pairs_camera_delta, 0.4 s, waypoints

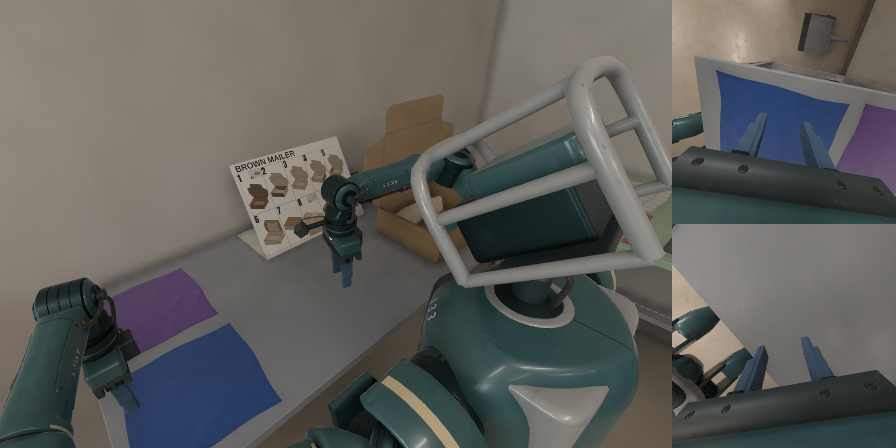R 13 117 778, 2 86 51, -38 -46 80, 46. L -356 287 574, 5 85 53, -63 -39 67, 46. Base. Camera 624, -2 -86 -52

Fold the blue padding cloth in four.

R: position x=-101 y=+87 z=-64 rotation rx=-1.1 ry=-14.3 rz=-6.7 | L: position x=-9 y=+11 z=-1 rotation rx=+0.0 ry=+0.8 rz=+0.5 | base forward=+0 left=+0 turn_left=+0.0
